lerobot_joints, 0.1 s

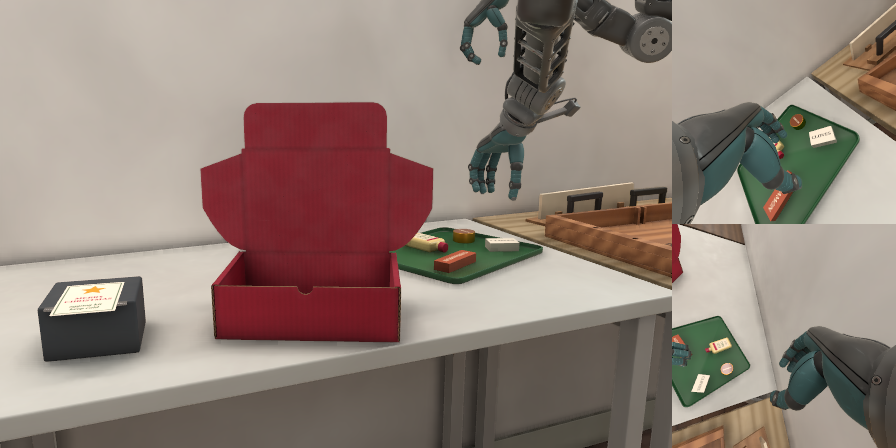R joints 6 13 -36 129 7 -105 21, 358 -61 1211, -24 -9 -97, 91 33 -26, 40, tips 15 19 124, 21 74 125, 4 75 125, -12 75 122. L joints -13 49 -60 111 -27 -37 61, 216 144 947, 1 1 -100, -88 48 0, 64, tips 15 -7 124, 21 -86 125, 3 -87 126, -12 -87 122. Torso joints 691. Base. Camera -302 1226 1145, 64 -74 -22, -76 -66 -1
{"right_j1.pos": 5.6, "right_j2.pos": 12.7, "right_j3.pos": -35.8, "right_j4.pos": 129.4, "right_j5.pos": 7.2, "right_j6.pos": -105.0, "right_j7.pos": 21.2, "right_grip.pos": 42, "right_thumb_x.pos": 15.3, "right_thumb_y.pos": 19.4, "right_thumb_z.pos": 123.9, "right_index_x.pos": 21.0, "right_index_y.pos": 74.3, "right_index_z.pos": 124.9, "right_middle_x.pos": 4.1, "right_middle_y.pos": 74.6, "right_middle_z.pos": 124.9, "right_ring_x.pos": -12.5, "right_ring_y.pos": 75.2, "right_ring_z.pos": 121.8, "left_j1.pos": -13.4, "left_j2.pos": 48.5, "left_j3.pos": -59.9, "left_j4.pos": 111.0, "left_j5.pos": -26.5, "left_j6.pos": -37.1, "left_j7.pos": 61.4, "left_grip.pos": 67, "left_thumb_x.pos": 15.3, "left_thumb_y.pos": -7.3, "left_thumb_z.pos": 124.4, "left_index_x.pos": 21.5, "left_index_y.pos": -85.8, "left_index_z.pos": 125.0, "left_middle_x.pos": 3.5, "left_middle_y.pos": -86.7, "left_middle_z.pos": 125.5, "left_ring_x.pos": -12.3, "left_ring_y.pos": -87.1, "left_ring_z.pos": 121.7, "t1.pos": 690.7, "forward.pos": 0.0, "left.pos": 0.0, "turn_left.pos": 0.0}

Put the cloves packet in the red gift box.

{"right_j1.pos": 5.6, "right_j2.pos": 12.8, "right_j3.pos": -35.8, "right_j4.pos": 129.4, "right_j5.pos": 7.2, "right_j6.pos": -104.9, "right_j7.pos": 21.2, "right_grip.pos": 42, "right_thumb_x.pos": 14.5, "right_thumb_y.pos": 18.4, "right_thumb_z.pos": 123.9, "right_index_x.pos": 20.9, "right_index_y.pos": 74.5, "right_index_z.pos": 125.0, "right_middle_x.pos": 4.0, "right_middle_y.pos": 74.9, "right_middle_z.pos": 124.9, "right_ring_x.pos": -12.5, "right_ring_y.pos": 75.0, "right_ring_z.pos": 121.8, "left_j1.pos": -2.7, "left_j2.pos": 42.4, "left_j3.pos": -68.1, "left_j4.pos": 103.1, "left_j5.pos": -18.3, "left_j6.pos": -33.0, "left_j7.pos": 49.7, "left_grip.pos": 67, "left_thumb_x.pos": 15.4, "left_thumb_y.pos": -7.3, "left_thumb_z.pos": 124.5, "left_index_x.pos": 21.4, "left_index_y.pos": -85.9, "left_index_z.pos": 125.0, "left_middle_x.pos": 3.5, "left_middle_y.pos": -86.9, "left_middle_z.pos": 125.5, "left_ring_x.pos": -12.3, "left_ring_y.pos": -87.1, "left_ring_z.pos": 121.7, "t1.pos": 690.9, "forward.pos": 0.0, "left.pos": 0.1, "turn_left.pos": 0.0}
